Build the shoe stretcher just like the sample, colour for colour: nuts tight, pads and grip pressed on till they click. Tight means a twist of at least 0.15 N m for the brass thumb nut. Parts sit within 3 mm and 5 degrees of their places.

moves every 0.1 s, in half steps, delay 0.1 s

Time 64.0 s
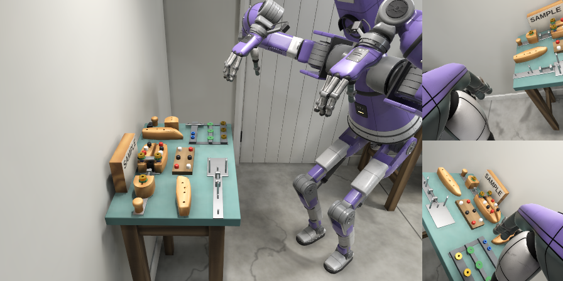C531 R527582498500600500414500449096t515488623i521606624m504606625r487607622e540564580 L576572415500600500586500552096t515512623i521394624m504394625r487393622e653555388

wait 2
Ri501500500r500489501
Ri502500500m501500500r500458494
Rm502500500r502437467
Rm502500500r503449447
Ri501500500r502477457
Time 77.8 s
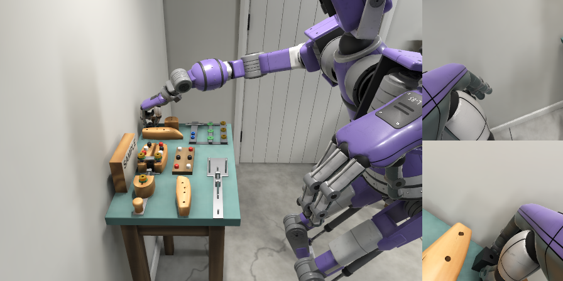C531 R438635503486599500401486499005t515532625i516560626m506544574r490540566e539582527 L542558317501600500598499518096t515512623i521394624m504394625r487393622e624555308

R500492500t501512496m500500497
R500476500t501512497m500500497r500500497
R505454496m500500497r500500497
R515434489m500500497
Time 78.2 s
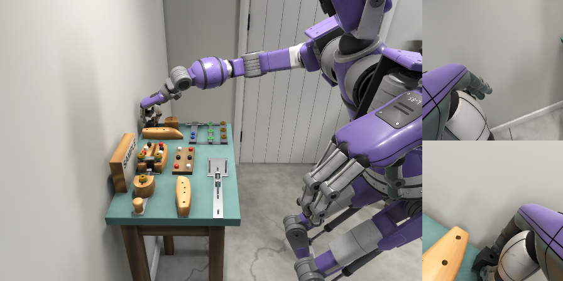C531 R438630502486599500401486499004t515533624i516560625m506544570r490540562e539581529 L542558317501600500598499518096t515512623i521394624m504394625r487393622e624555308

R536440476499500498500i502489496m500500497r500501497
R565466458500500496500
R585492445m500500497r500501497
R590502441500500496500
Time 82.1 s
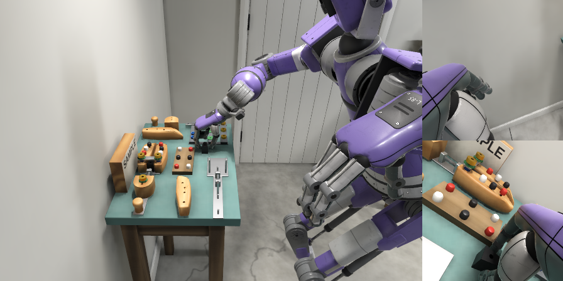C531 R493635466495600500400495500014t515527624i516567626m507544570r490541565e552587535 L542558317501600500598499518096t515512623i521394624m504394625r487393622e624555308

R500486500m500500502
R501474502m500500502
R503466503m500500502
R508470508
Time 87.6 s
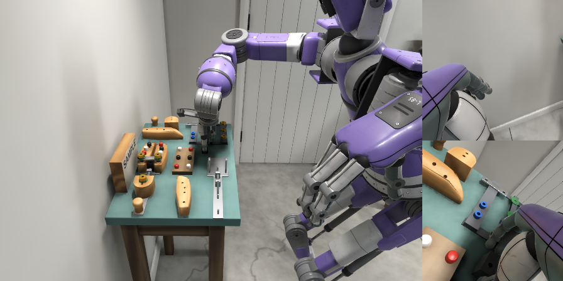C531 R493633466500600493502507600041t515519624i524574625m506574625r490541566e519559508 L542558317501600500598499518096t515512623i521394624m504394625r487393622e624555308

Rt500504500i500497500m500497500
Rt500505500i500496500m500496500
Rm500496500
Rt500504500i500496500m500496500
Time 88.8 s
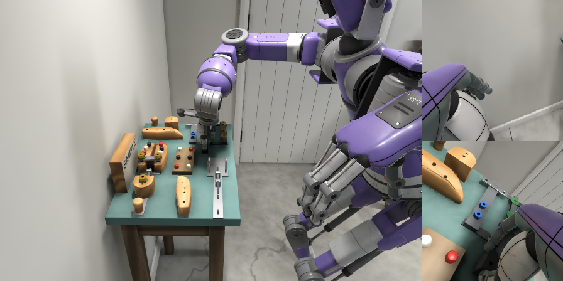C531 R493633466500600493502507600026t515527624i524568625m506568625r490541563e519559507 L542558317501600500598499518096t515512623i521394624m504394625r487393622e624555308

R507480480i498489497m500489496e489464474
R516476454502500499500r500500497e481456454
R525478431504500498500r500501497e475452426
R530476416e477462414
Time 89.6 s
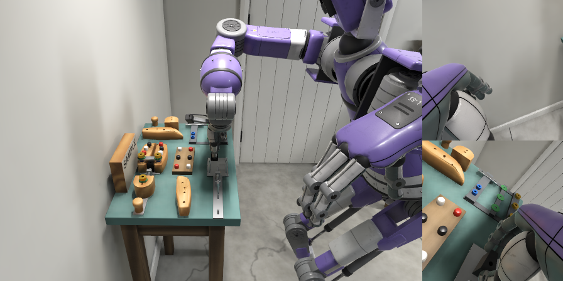C531 R502624439500600497501503600026t515527624i524568625m505567625r490542557e513548482 L542558317501600500598499518096t515512623i521394624m504394625r487393622e624555308

R510506472
R504506490
R501502497
hold
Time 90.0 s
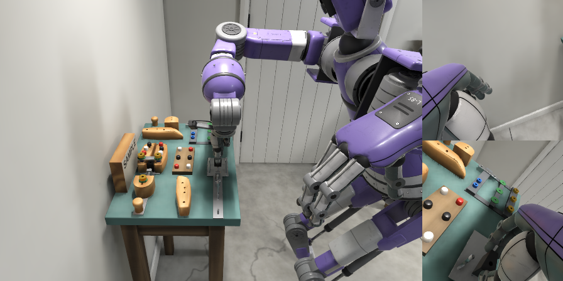C531 R504625435500600497501503600026t515527624i524568625m505567625r490543556e512550478 L542558317501600500598499518096t515512623i521394624m504394625r487393622e624555308

hold
R500502500
R500506500498496501500
R500510500498494501500
R500512500
R500512500
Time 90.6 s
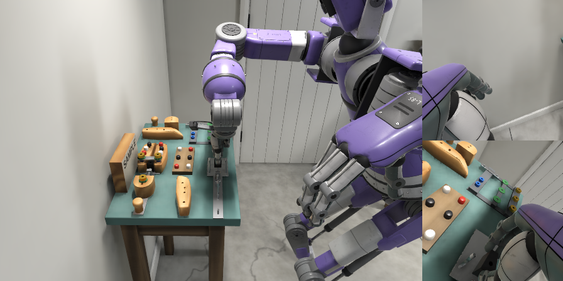C531 R504627435500600496498504600026t515527624i524568625m505567625r490543556e512550478 L542558317501600500598499518096t515512623i521394624m504394625r487393622e624555308

R500510500t500519495
R500510500
R500512500
R500512500
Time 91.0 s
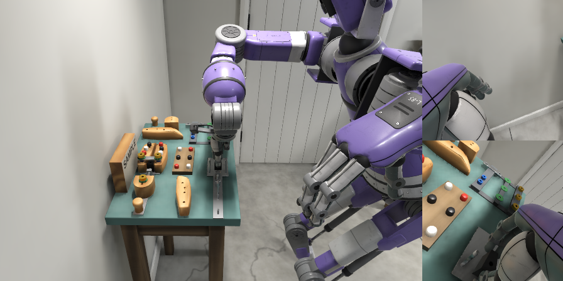C531 R504629435500600496498504600026t514527624i524567625m505567625r490543556e512552478 L542558317501600500598499518096t515512623i521394624m504394625r487393622e624555308

R500512500
R500512500
R500512500
R500510500
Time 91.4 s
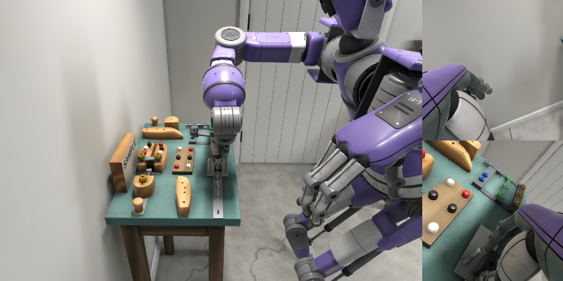C531 R504632435500600496498504600026t514527624i524567625m505567625r490543556e512554477 L542558317501600500598499518096t515512623i521394624m504394625r487393622e624555308

hold
R500500500
Rt503518495
hold
hold
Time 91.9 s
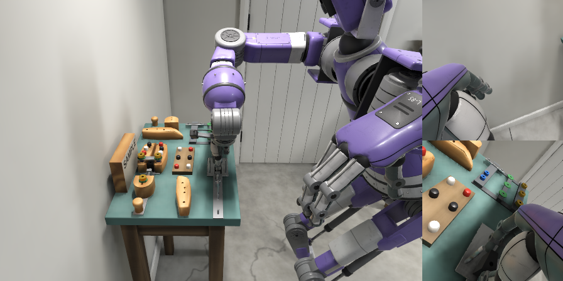C531 R504632435500600496498504600026t514527624i524567625m505567625r490543556e512554477 L542558317501600500598499518096t515512623i521394624m504394625r487393622e624555308

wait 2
Rt502515496i499492498m500492497
Rt501506499i500497499m500497499
Rt500499500i500501500m500501500
Ri500501500m500501500
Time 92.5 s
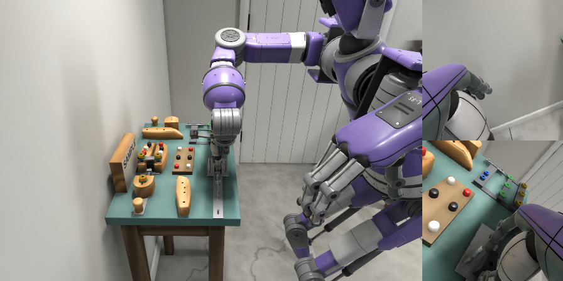C531 R504632435500600496498504600026t514527624i524568625m505568625r490543556e512554477 L542558317501600500598499518096t515512623i521394624m504394625r487393622e624555308

Rt500498500i499502500m500502500
Rt500497500
R500500500
R500492500
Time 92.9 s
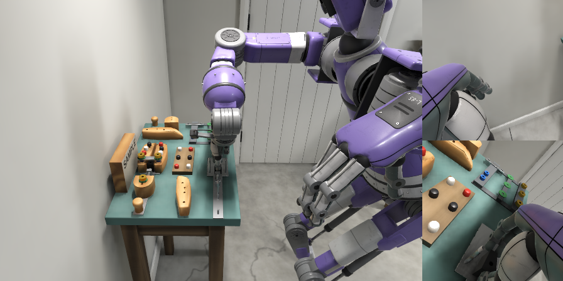C531 R504632435500600496498504600029t514526624i523570625m505570625r490543556e512554477 L542558317501600500598499518096t515512623i521394624m504394625r487393622e624555308

R500482500t500497501
R494472492i500499500
R487470486r500499503
R484474483t501500500i501500500m501500500r500499505
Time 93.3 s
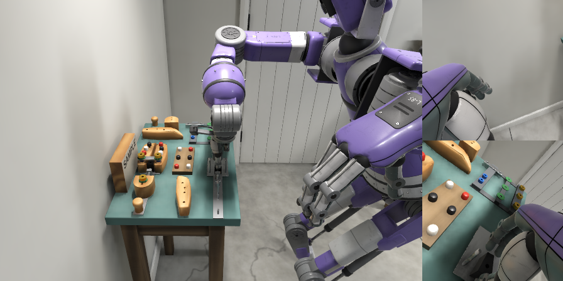C531 R503628434500600496498504600032t514523625i523570625m505570625r490543556e512551477 L542558317501600500598499518096t515512623i521394624m504394625r487393622e624555308

R486484482r500499505
R491492489m501501500r500499506
Rr500499505
R500500500r500499504
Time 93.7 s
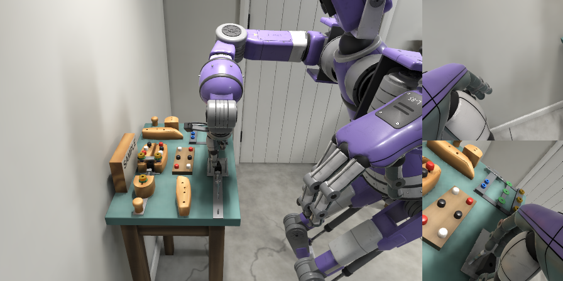C531 R500625431500600496498504600032t515523624i524570625m506571625r490541563e512550475 L542558317501600500598499518096t515512623i521394624m504394625r487393622e624555308

hold
R500498500t500498500i500502500m500502500
R500486500500498500500t500492500i500508500m500507500
R497474499500494500500t500491500i500509500m500508500
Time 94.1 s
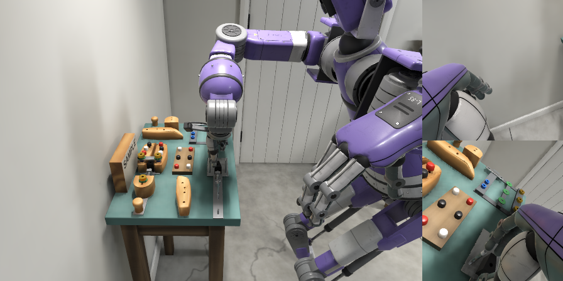C531 R500624431500600496498504600035t515522624i524571625m507572625r490540566e512549475 L542558317501600500598499518096t515512623i521394624m504394625r487393622e624555308

R491480489500478500500
R482492477501460502500m500503500
R474502470501446502500
R471504467501440502500
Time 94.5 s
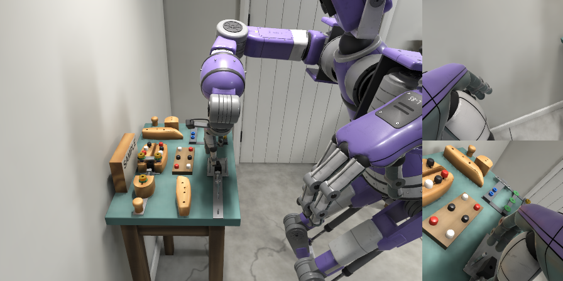C531 R498621428500600497477503597050t514514624i524579625m507579625r490540566e513546473 L542558317501600500598499518096t515512623i521394624m504394625r487393622e624555308

R473506466501438502500
R473506466501436502500
R471506467501436502500
R470506465501436502500
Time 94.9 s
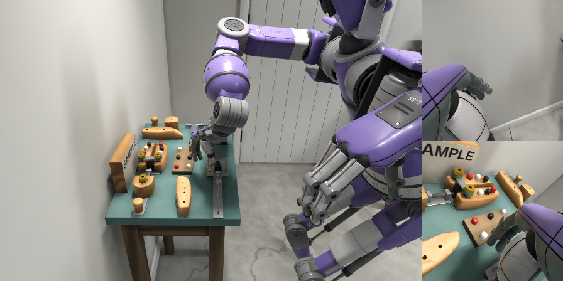C531 R491622421501600498436502576051t514514624i524580625m507580625r490540566e513545471 L542558317501600500598499518096t515512623i521394624m504394625r487393622e624555308

R471504467499438503500
R471504467499436503500e502486510
R471506467501436502500
R473506466501438502500
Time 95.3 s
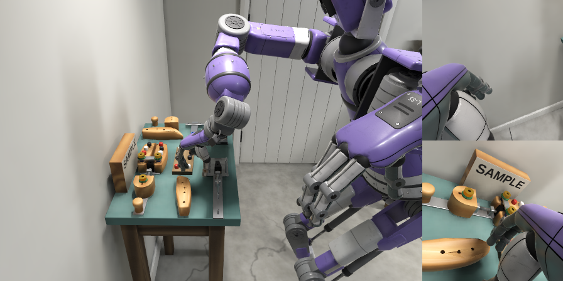C531 R485623414500600499408501539051t514514624i524580625m507580625r490540566e513542472 L542558317501600500598499518096t515512623i521394624m504394625r487393622e624555308

R473504468498442501500
R476504473500448500500
R481510482500462500500
R489516489498478501500e497522514
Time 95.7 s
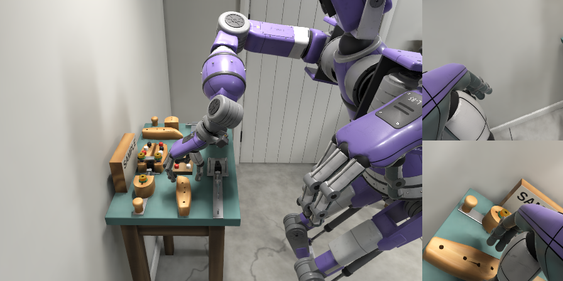C531 R480625407500600501400500499051t514514624i524580625m507580625r490540566e513543475 L542558317501600500598499518096t515512623i521394624m504394625r487393622e624555308

R496512495
hold
R499502498500500500500
hold
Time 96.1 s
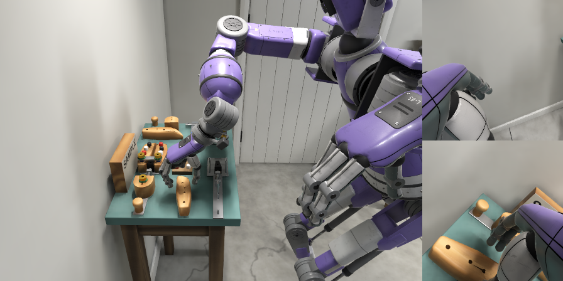C531 R479626406500600500400500492051t514514624i524580625m507580625r490540566e513545476 L542558317501600500598499518096t515512623i521394624m504394625r487393622e624555308

R500500500
hold
R500504500
R500508500
R502510499
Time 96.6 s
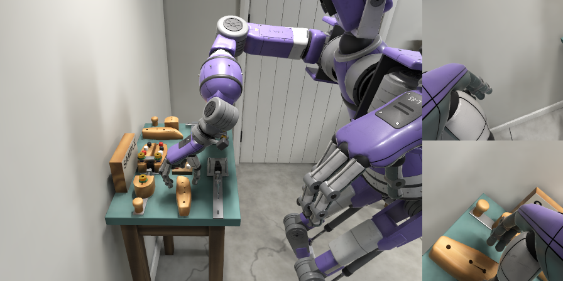C531 R479627406500600500400500492051t514514624i524580625m507580625r490540566e513546476 L542558317501600500598499518096t515512623i521394624m504394625r487393622e624555308

R503510501
R503510501
R500510500
R499510498
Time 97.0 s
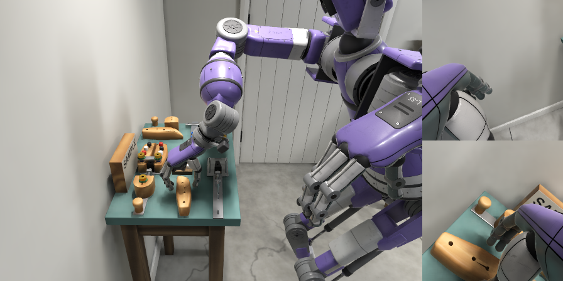C531 R479629406500600500400500492051t514514624i524580625m507580625r490540566e512547476 L542558317501600500598499518096t515512623i521394624m504394625r487393622e624555308

R500510500
R500510500
R500510500e499518507
R500510500e498526512
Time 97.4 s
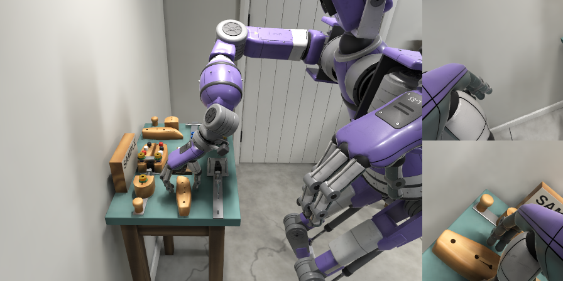C531 R479631406500600500400500492051t514514624i524580625m507580625r490540566e512549476 L542558317501600500598499518096t515512623i521394624m504394625r487393622e624555308

R501510502e499526507
R500506500
hold
hold
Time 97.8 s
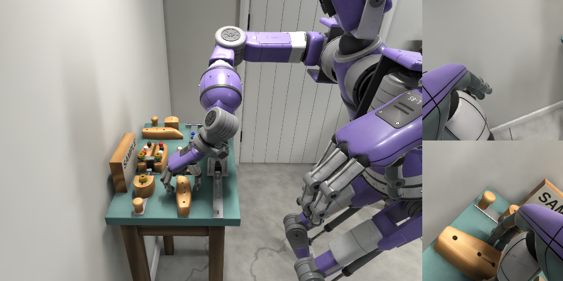C531 R479633406500600500400500492051t514514624i524580625m507580625r490540566e512553477 L542558317501600500598499518096t515512623i521394624m504394625r487393622e624555308

hold
Rt501506500i500495500m500495500
hold
Rt500506500i500495500m500495500
Rt500504500i500495500m500495500
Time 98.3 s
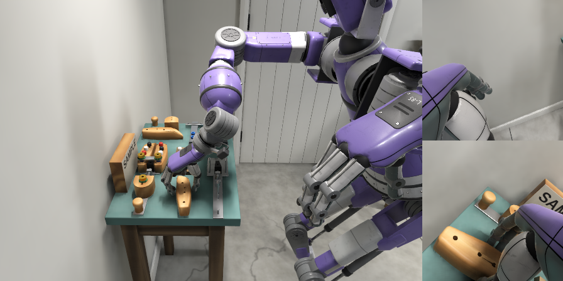C531 R479633406500600500400500492041t515519625i524575625m507575625r490540566e512553477 L542558317501600500598499518096t515512623i521394624m504394625r487393622e624555308

Rt500499500i500495500m500495500
Rt500501500i499500500m500499500
Rt501510498i499497499m500497499r500500499
Rt502522495i499493498m499493497r500500497
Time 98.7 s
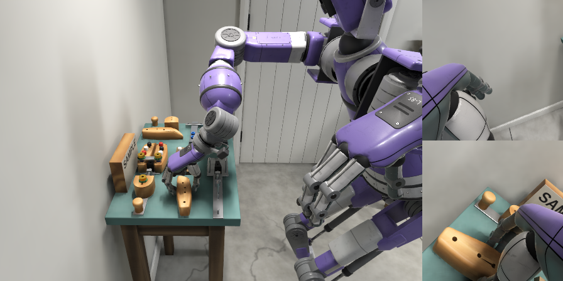C531 R479633406500600500400500492039t515519625i523573625m507573625r490540566e512553477 L542558317501600500598499518096t515512623i521394624m504394625r487393622e624555308

Rt502527492i499488497m499489496
Rt502525493r500500497
R498494501t502525493i499486497m500487496r500500497
R500480500
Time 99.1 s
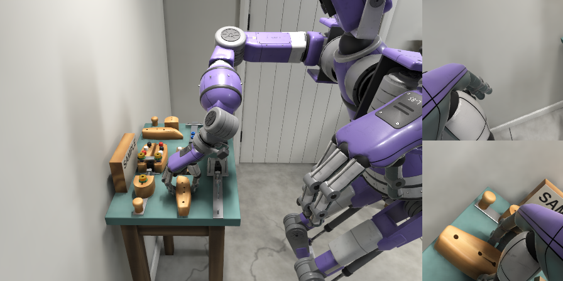C531 R479633406500600500400500492036t515522624i524573625m506573625r490540562e512553477 L542558317501600500598499518096t515512623i521394624m504394625r487393622e624555308

R501458502r500500497
R501438502
R508430514m499488496r500501497
R527438539499502498500
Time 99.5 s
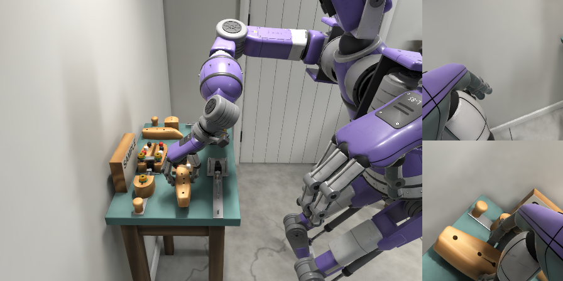C531 R480621408500600500400500492036t515521624i524572625m507572625r490541559e513545480 L542558317501600500598499518096t515512623i521394624m504394625r487393622e624555308

R543456560
R553476573500504500500r500501498
R557492580500504500500
R558498582500504500500e523486575
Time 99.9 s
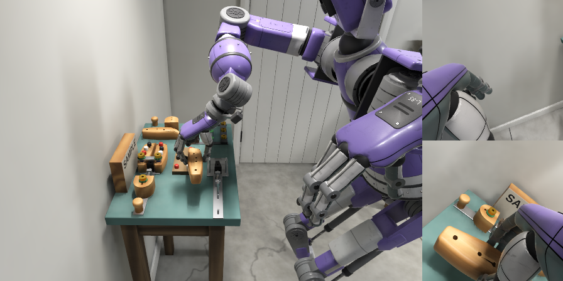C531 R490615422500600499400500494036t515521624i524572625m506572625r490542556e516540495 L542558317501600500598499518096t515512623i521394624m504394625r487393622e624555308

R559498584499504498500e528486573
R558498582501504497500
R556498581502504499500
R553500573502504499500
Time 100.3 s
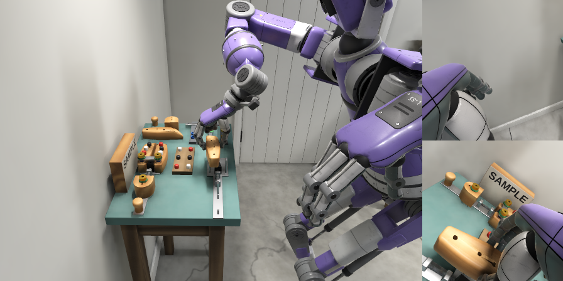C531 R503614439500600499400500497036t515521624i524572625m506572625r490542556e523538511 L542558317501600500598499518096t515512623i521394624m504394625r487393622e624555308

R543502560
R527510539499502498500
R515512520
hold
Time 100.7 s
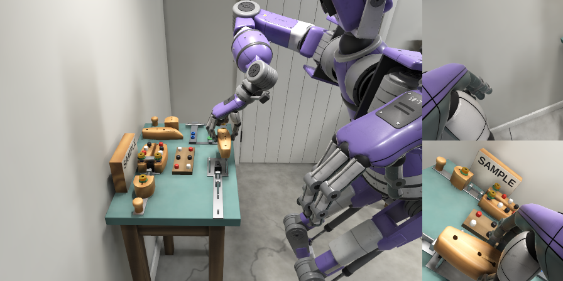C531 R509616448500600498400500499036t515521624i524572625m506572625r490542556e528540520 L542558317501600500598499518096t515512623i521394624m504394625r487393622e624555308

R500502500
hold
R500500500
R500500500502500499500
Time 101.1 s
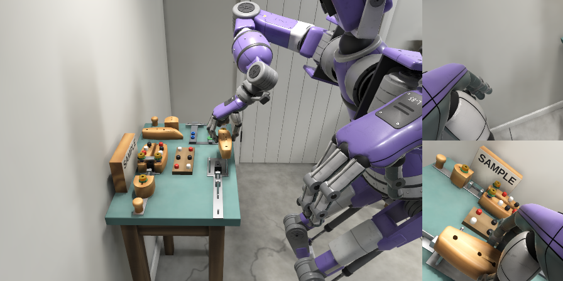C531 R509616448501600499400500499036t515521624i524572625m506572625r490542556e528540519 L542558317501600500598499518096t515512623i521394624m504394625r487393622e624555308

R500500500504500500500
R500502500
R500504500
R500506500
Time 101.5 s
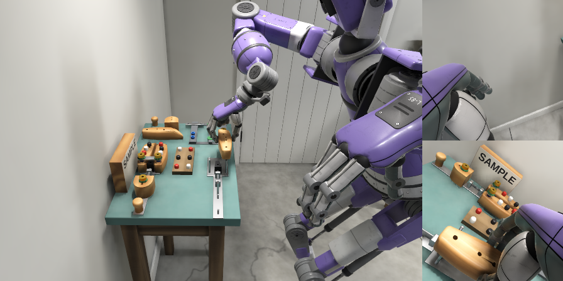C531 R509617449500600501400500499036t515521624i524572625m506572625r490542556e527540518 L542558317501600500598499518096t515512623i521394624m504394625r487393622e624555308

R500508500t501525493r500501500
R500506500
R500504500
R500504500
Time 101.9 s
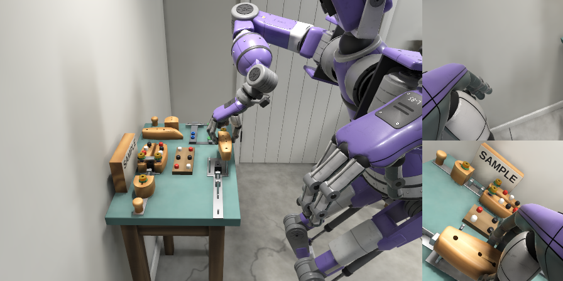C531 R509618449500600501400500499036t515521624i524572625m506572625r490543556e526541518 L542558317501600500598499518096t515512623i521394624m504394625r487393622e624555308

R503504501
R503504501
R500504500
hold
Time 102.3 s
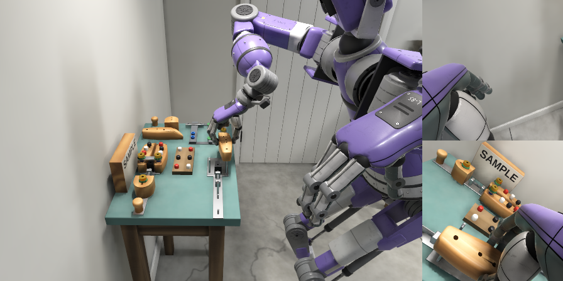C531 R509619449500600501400500499036t515521624i524572625m506572625r490543556e526542518 L542558317501600500598499518096t515512623i521394624m504394625r487393622e624555308

hold
R500500500
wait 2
R500502500
R499506498504498500500
R501510497507498501500
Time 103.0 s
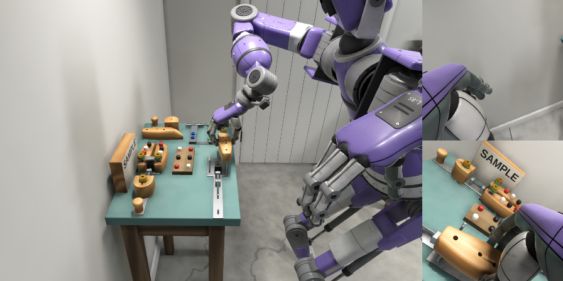C531 R509620448500600502400500498036t515521624i524572625m506572625r490543556e526542517 L542558317501600500598499518096t515512623i521394624m504394625r487393622e624555308

R501510497509498501500
R500510500507496501500
R500510500506496500500
R500510500e494496492
